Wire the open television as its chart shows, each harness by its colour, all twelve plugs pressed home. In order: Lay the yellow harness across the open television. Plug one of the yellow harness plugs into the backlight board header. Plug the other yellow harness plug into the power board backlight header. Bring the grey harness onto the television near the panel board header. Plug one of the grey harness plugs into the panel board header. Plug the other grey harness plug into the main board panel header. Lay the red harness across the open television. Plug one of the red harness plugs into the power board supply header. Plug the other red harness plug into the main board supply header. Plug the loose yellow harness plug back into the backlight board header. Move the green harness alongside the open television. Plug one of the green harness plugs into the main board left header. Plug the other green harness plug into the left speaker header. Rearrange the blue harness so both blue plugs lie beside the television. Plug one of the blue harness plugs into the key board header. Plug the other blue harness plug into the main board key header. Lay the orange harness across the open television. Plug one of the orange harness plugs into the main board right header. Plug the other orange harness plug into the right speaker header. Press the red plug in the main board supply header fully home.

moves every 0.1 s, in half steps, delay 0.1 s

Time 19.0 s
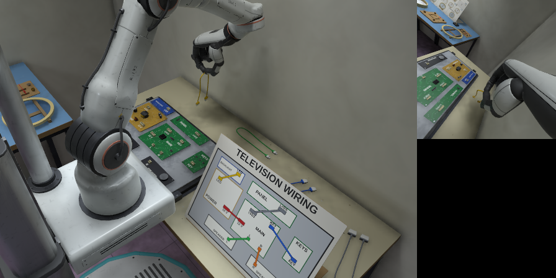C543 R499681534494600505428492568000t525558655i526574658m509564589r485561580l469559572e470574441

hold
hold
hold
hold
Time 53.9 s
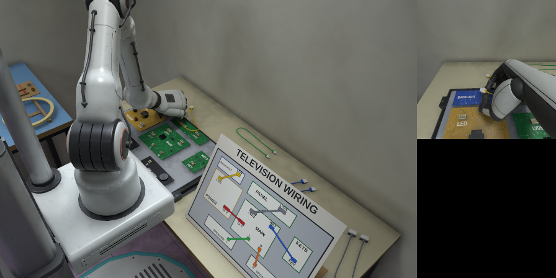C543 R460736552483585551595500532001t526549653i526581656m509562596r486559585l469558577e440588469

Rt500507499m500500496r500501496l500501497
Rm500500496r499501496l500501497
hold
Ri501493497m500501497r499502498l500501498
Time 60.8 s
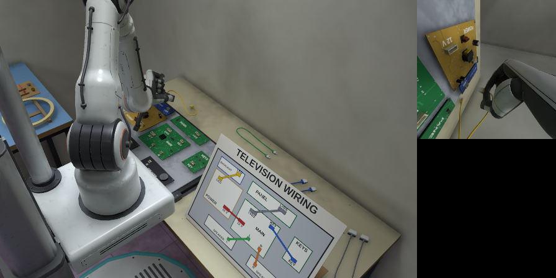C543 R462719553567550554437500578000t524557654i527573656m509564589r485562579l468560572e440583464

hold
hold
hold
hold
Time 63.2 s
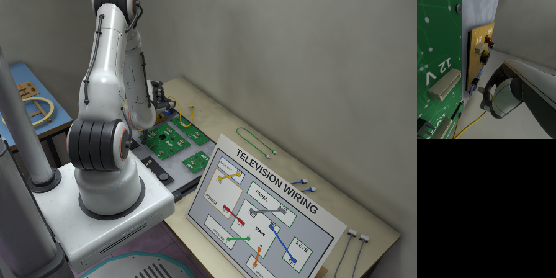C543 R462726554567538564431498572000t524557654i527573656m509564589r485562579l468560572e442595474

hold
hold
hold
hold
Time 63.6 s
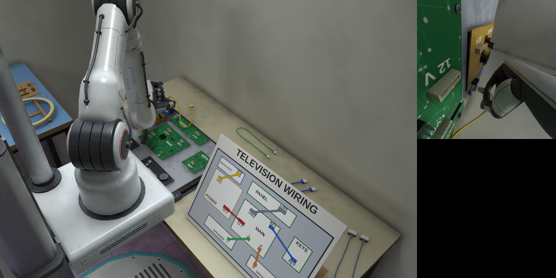C543 R462726554567538564431499572000t524557654i527573656m509564589r485562579l468560572e442595474

hold
hold
hold
hold
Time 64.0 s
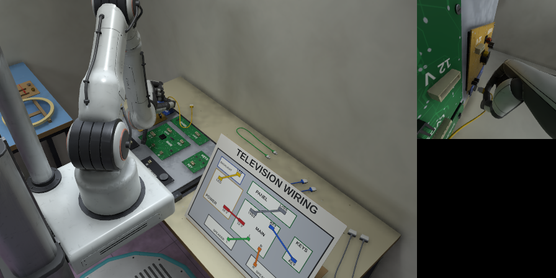C543 R462726554567538564431499572000t524557654i527573656m509564589r485562579l468560572e442595474

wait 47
R500502496501500504500
R503504494503500506500
R502506496503500504500
R500506498
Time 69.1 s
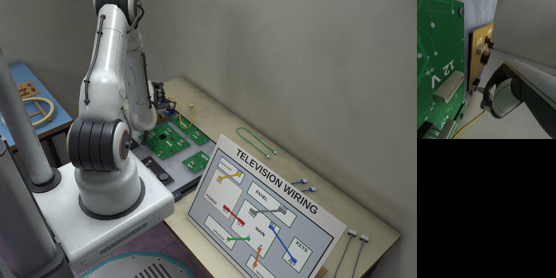C543 R462727554566539564431496573000t524557654i527573656m509564589r485562579l468560572e443595474

hold
Rt502512494i502489494
Rt503514493i503487493
Rt503516492i503486492
Rt503518490i503484490
Rt504519490i504483489
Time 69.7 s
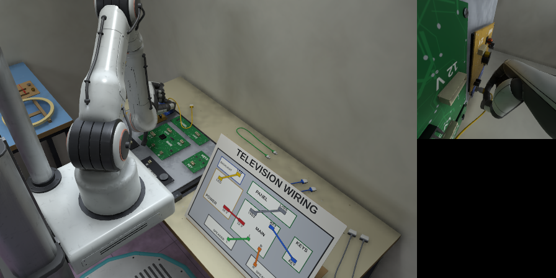C543 R462727554565539565431495572000t524557654i527572656m509564589r485562579l468560572e443596475

Rt504521489i504481488
R500504496t504521488
R501504492500500502500
R499506490500500504500
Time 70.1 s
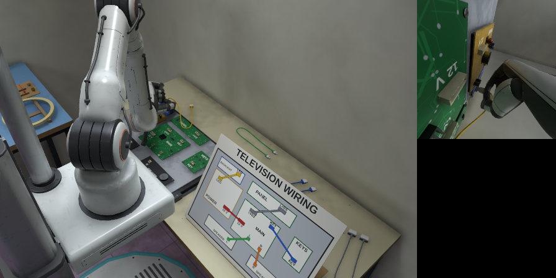C543 R462727554565539565431495572000t524558654i527572656m509564589r485562579l468560572e444596475

R499508492499500506500
R501510492
hold
hold
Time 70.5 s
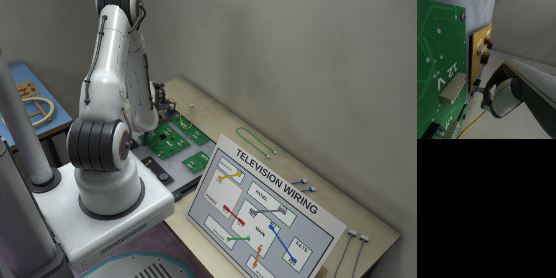C543 R462727553564541565431493572000t524558654i527573656m509564589r485562579l468560572e444596475

R501508494
R500502496500500500500
R500496498
R500496498
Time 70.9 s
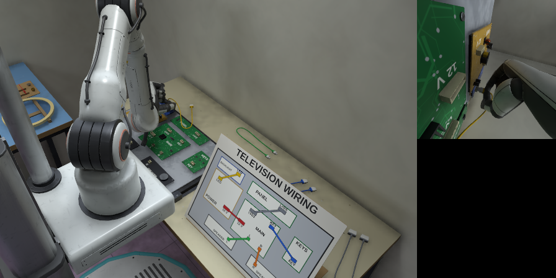C543 R462727554564541565431492572000t524558654i527572656m509564589r485562579l468560572e444596474

hold
R498496498502500498500t503517491i503484490m500500499
Rt502513493i502488493m500501498r500501499l500500499
R500498498t502509496i502491496
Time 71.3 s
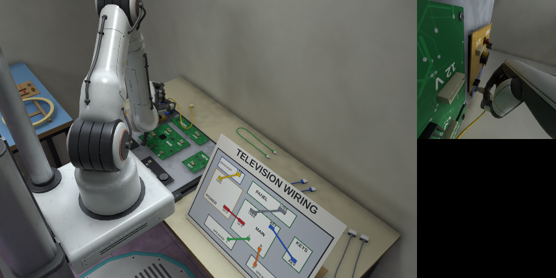C543 R461727554564540565431492572000t525558654i529572656m509565588r485562579l468560571e444596475

Rr500500499l501500500
Rt501512494i498490494m500499501r500499500
Rt501510495i499491494
hold
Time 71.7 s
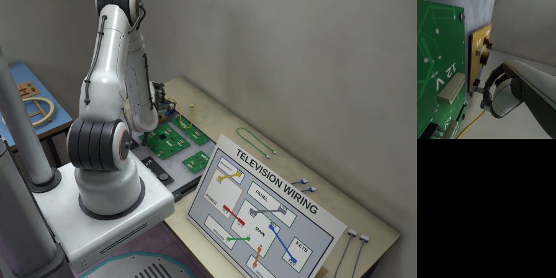C543 R462727553564541565431492572000t523558654i528573656m509564588r485561578l468560571e444596475

R502496500m500500501l501500501
R502492502r500500501
R502490502
hold
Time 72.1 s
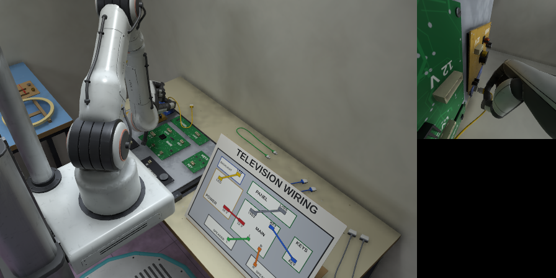C543 R462726554564540565431492572000t523558654i527573656m509564589r486561579l469560572e444595474

hold
hold
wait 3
R498502498500502504500
R498504500499502506500
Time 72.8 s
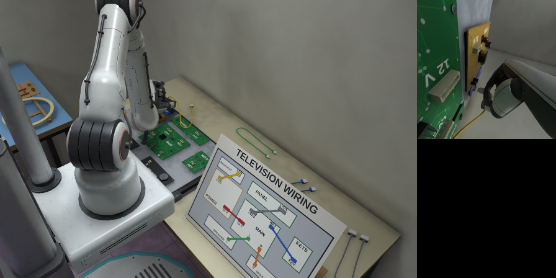C543 R462726554564541565432492573000t523558654i527573656m509564589r486561580l469560572e444595474

R500504500500502504500
R502504498
R500504498
R500502498
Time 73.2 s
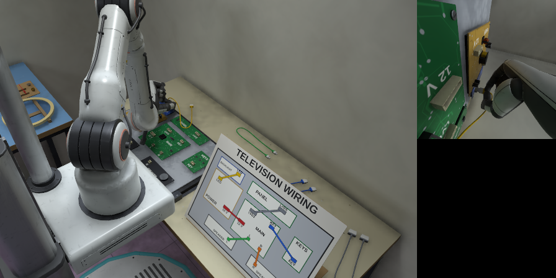C543 R462727554564543564432491573000t523558654i527573656m509564589r486561580l469560572e444596475

R500502498t503511495i502489494
Rt504513494i503487493
Rt504515492i503485491
Rt504518491i503484490
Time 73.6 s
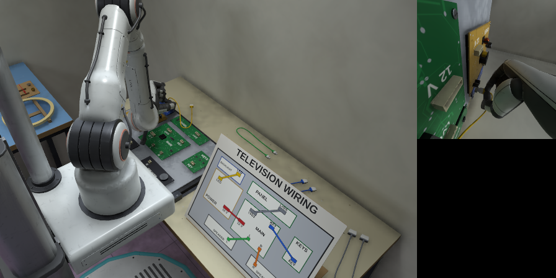C543 R462727555564543564432491573000t523558654i527573656m509564589r486561580l469560572e444596475

Rt505521488i504481487
R499504492i504480486
R498506488t505521487
R498506488
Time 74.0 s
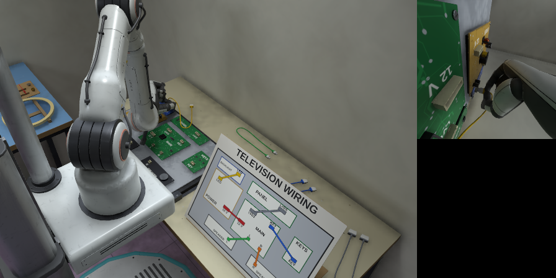C543 R462727554564543564432491573000t523558654i527573656m509564589r486561580l469560572e444596475

R499508490502500500500t505521488i504480487
hold
hold
R500502496
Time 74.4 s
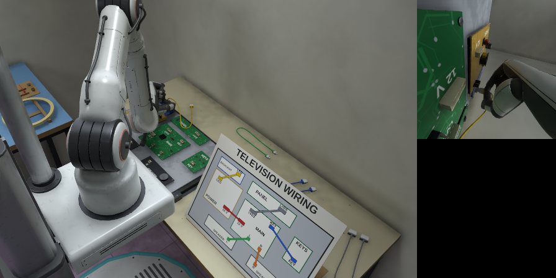C543 R461727553563542565432489573000t523558654i527573656m509564589r486561580l469560572e444597475

R502498502500500500500
R503494504
R503492506
R501492504t504517491i503483490m500500499r500500499
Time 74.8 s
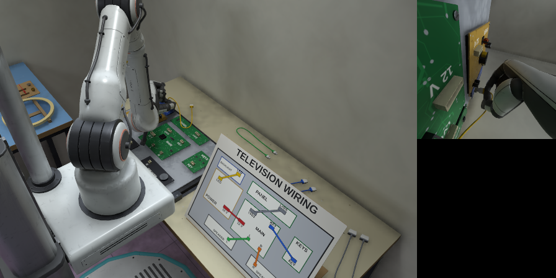C543 R462727555563542565432490573000t523558654i527572656m509564589r486561580l469560572e444596475

Rt503513494i502487493m500500498r500501498l500501499
Rt503510495i502491495
Rm500501500
Rt502510495m500500501r500499500l501499501
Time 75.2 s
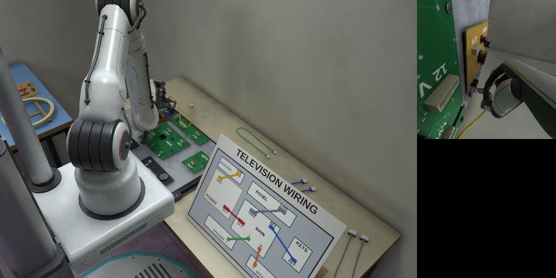C543 R462726555563542565432490573000t524558654i529572656m509565587r486562578l468561571e444596474

R502498498
R502498498503502504500m500499501
R502498498503506510500
R502498498503506510500r499500500
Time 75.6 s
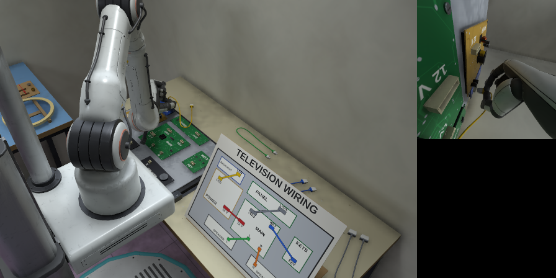C543 R462726555563543565434487574000t524558654i529572656m509564588r486561579l468560572e445596475

R502498498503504508500t502511495i499490494
R502502496t502510495
R500504498502502502500
R500504498
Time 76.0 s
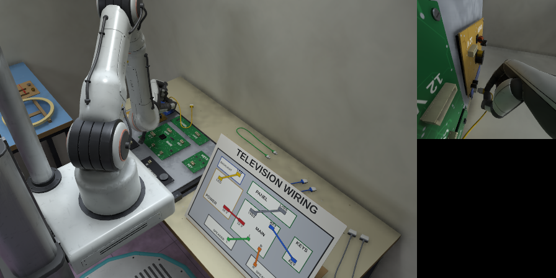C543 R463727555563546563437482575000t522558654i527573656m509564588r485561579l468560572e445597475

R500502498
hold
hold
R499500496
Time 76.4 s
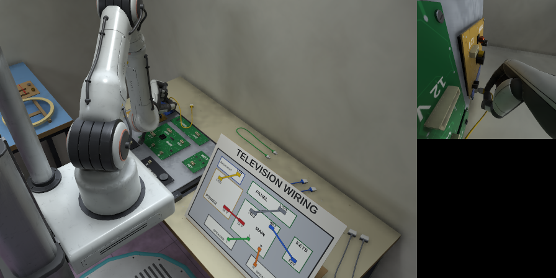C543 R463727555563545563437482575000t522558654i527573656m509564588r485561579l468560572e445597475

R499498494t503511495i502489494
Rt504513493i503487492
R500500496i503488493
R500502498t503510495i502490494
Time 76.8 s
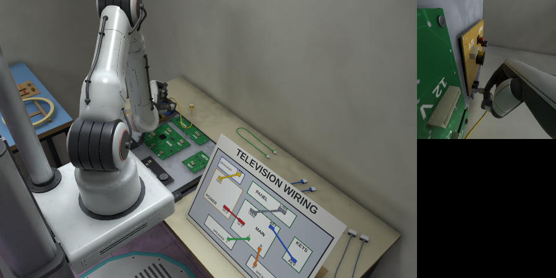C543 R462727554563546563437482575000t522558654i527573656m509564588r485561579l468560572e444597475

R500504498t503511495i502489494
Rt504513493i503487492
R500506496t504516492i503485491
Rt505518490i504483489
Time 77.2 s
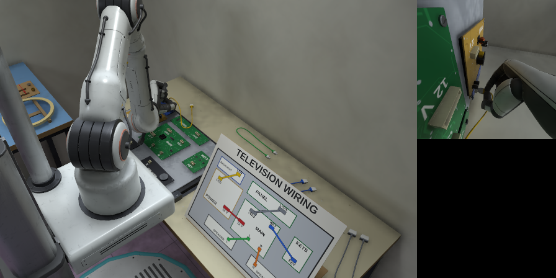C543 R462727555563545563437482575000t522558654i527573656m509564588r485561579l468560572e445597476

Rt505519489i504482488
Rt505521487i504480486
Rt505521488
hold
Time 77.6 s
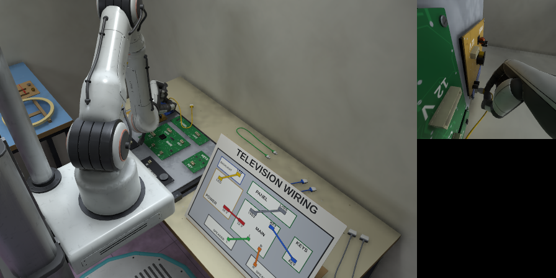C543 R462727555563545563437482575000t522558654i527572656m509564589r485561579l468560572e445597476

R500500496i504480487
R500496496
R500496498t505521488
R502494498t505519489i504482488
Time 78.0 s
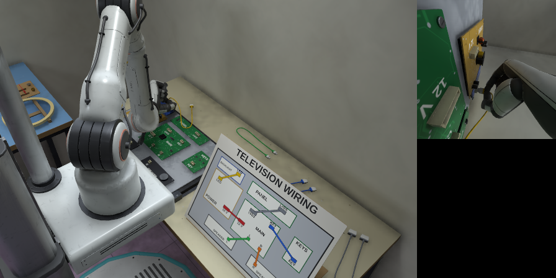C543 R462727554563546563437482576000t522558654i527572656m509564588r485561579l468560572e444597475

Rt504515492i503485491m500501499r500501499l500500499
Rt503511495i502489494m500501498r500501498l500501499
Rt503510495i502491495m500500499r500501499
Rm500500501l501500500
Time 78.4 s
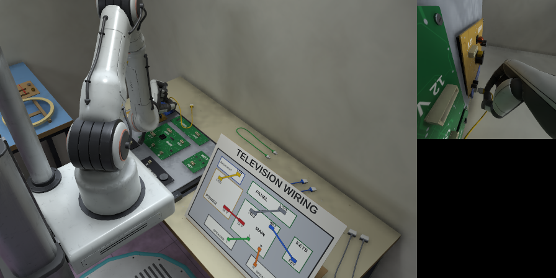C543 R463727554563546563437482575000t522558654i527573656m509565587r485562578l468560571e445596475

Rr500500501l501499501
Rt503510495m500500501
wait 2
R498498498
R498498500
hold
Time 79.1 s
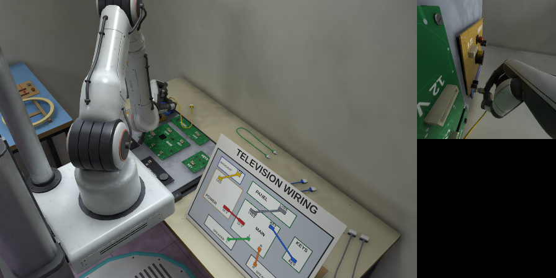C543 R462727554563546563437482575000t523558654i528573656m509565588r486562579l468559572e444596475

R500500498
R500502498
R500502498
R500502498
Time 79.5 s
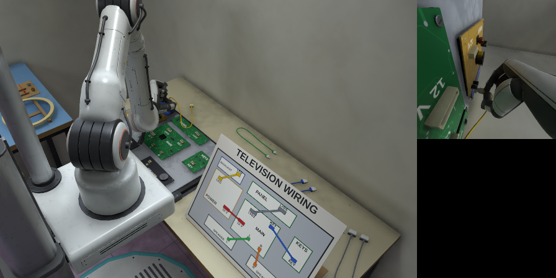C543 R462727555563545563437482575000t523558654i528573656m509565588r486562579l468559572e444597475

R500502498
hold
Rt503512494i501488493
Rt504514493i502486492
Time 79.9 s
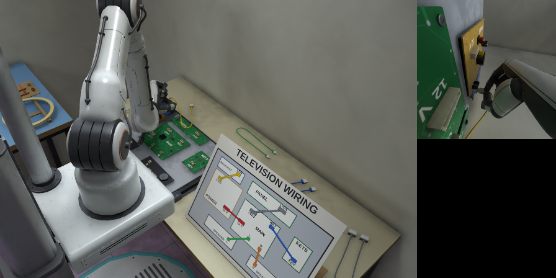C543 R462727555563546563437482575000t523558654i528573656m509565588r486562579l468559572e444597476

Rt503516491i500485490
Rt503518490i498484490
Rt505516492i502484490
Rt505512494i503488493m500500499r500500499
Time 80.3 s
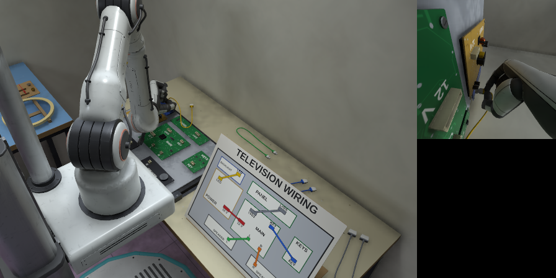C543 R462728555563546563437482576000t521559654i527573656m509564588r486562579l468559572e444597476

R500498498t505509496i502490495
R499498494i502490494
R497498492m500500501
R497500492r500500501
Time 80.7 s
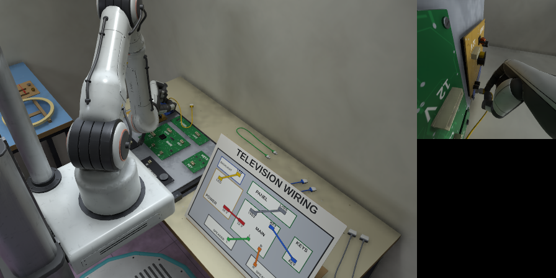C543 R462728554563546563437482576000t521558654i527573657m509564588r486562578l468559572e444597476

R499502494
R500504496t505510495
R500506496t505513494i503487492
Rt505515492i503485490
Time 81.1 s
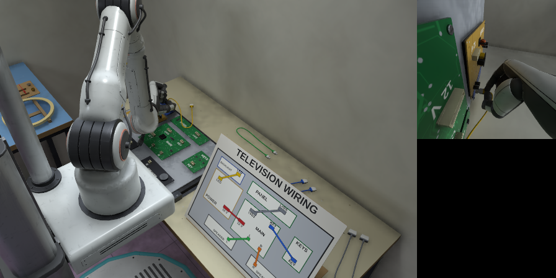C543 R462728554563545563437482575000t521559654i527573657m509564588r486562579l468559572e444598476

Rt506517491i504483489
Rt506519489i504481487
Rt506521488i504479486
R501506494t507521488
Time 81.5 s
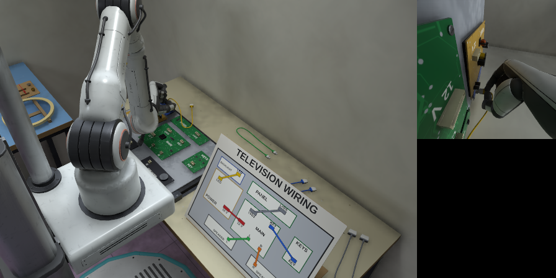C543 R462728554563545563437482575000t521559654i527573656m509564588r486562579l468559572e444598476

R501508492
R501510492498500502500
R503512492
R505514491498500502500
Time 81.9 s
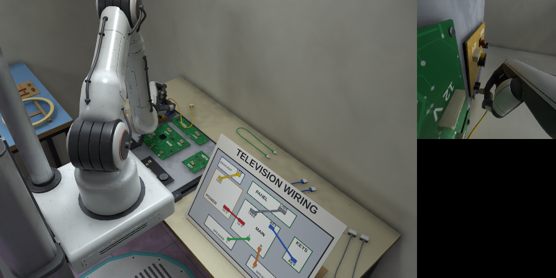C543 R462728554562546563437482575000t521560653i527573656m509564589r486562579l468559572e444598476

R505518491496500501500
R503518490496500501500i504479486
R503514492
hold
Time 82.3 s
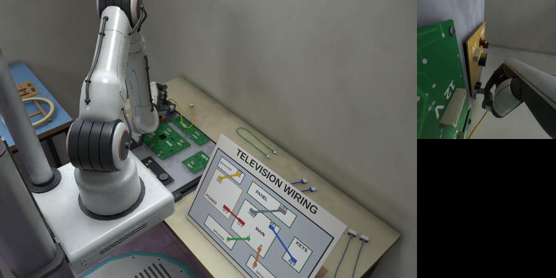C543 R462729553562547563437482575000t521560653i527573656m509564589r486562579l468559572e445598476

hold
R500506496500500500500t506518490i504481488m500499501l501500501
R500500498t505507495i502493493m500500503r500499502l502498504
R500500498t504491500i499509499m500499508r500498507l502496506
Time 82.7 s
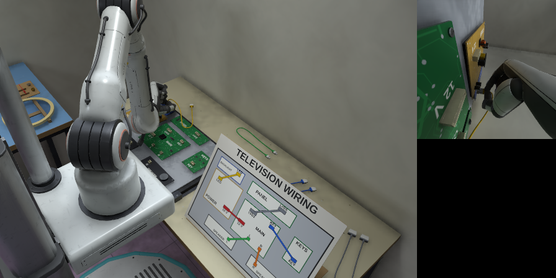C543 R462729553561548563437481575000t521559653i527573656m509564590r486561580l469559573e445597476

R500500498t503484502i497517500m499498514r500497507l501497510
Rt503482503i497519502
Rt502485502m500499507r500500503
R495496495t501495500i500503500m500500503r500500503l501500503
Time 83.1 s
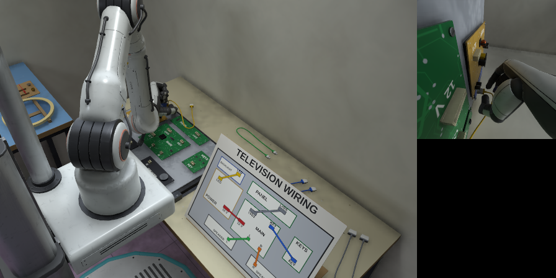C543 R462729553561548563437482575014t525541655i525592657m509562603r486559588l469556583e445597476

R491488493t500501500i500499500m500500502
R490470487i500498500r500500503
R496452483500502502500r500500503
R520436488499506506500
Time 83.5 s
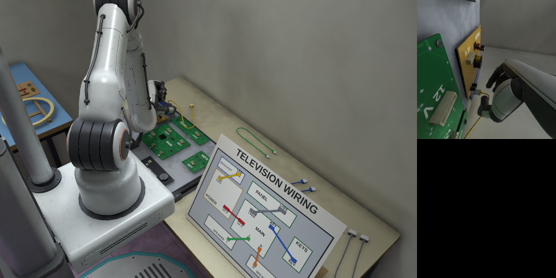C543 R460723551561548563437481576013t525542655i525591657m509561605r486559592l470555585e443592472

R547432496497510510500r500499502
R578448502489516511500
R598468506482520514500r500499501
R608488509478522515500
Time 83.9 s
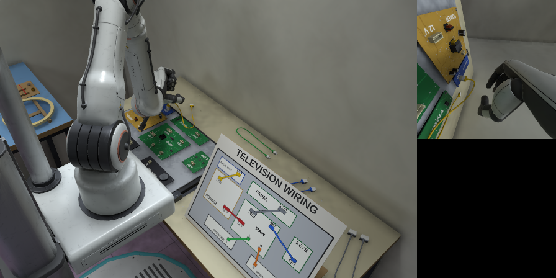C543 R476713551563558552448483584012t525542655i525591657m509561605r486558593l470555585e449579459

R608502507476520515500
R604508507474520517500
R600510504474522515500
R574508501480516512500
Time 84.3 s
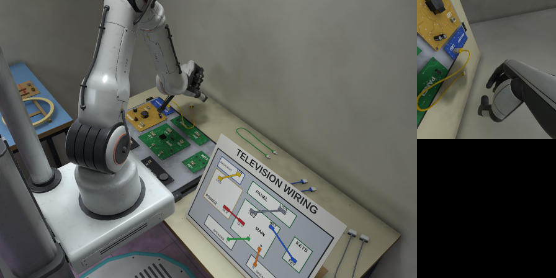C543 R497715552563571532461494592012t525542655i525591657m509561605r486557594l470555585e455577455

R548506500487510508500
R525502497494506503500
hold
hold
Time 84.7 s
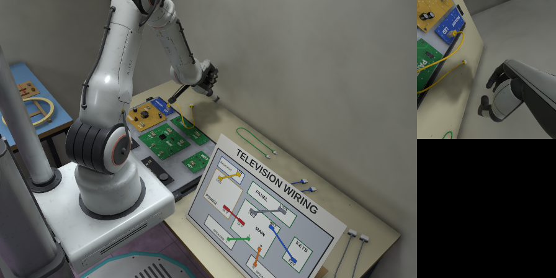C543 R507717552561577520468500595012t525542655i525591657m509561605r486557594l470555585e459578454

hold
R496504501505508507500
R493510505510518515500
R489514509515530526500
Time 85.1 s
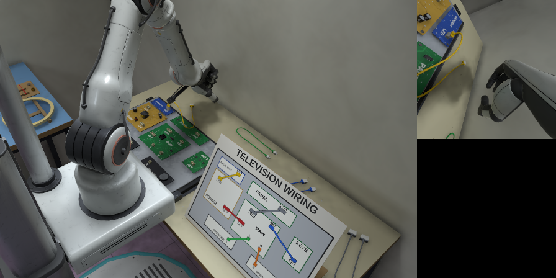C543 R506718552558579519474495597012t525542655i525591657m509561605r486557594l470555585e459579456

R485512510518540532500
R482514512522544535500
R484514512524546535500
R485516510524548537500
